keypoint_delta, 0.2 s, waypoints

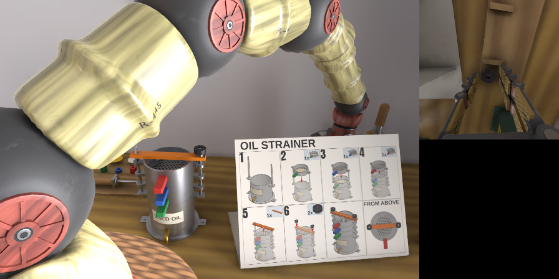R 397 500 700, 0 100 -1, -12 1 99, 42. Camera 1301, 0 44 90, 100 0 0

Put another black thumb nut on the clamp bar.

R500502500500501499500501499
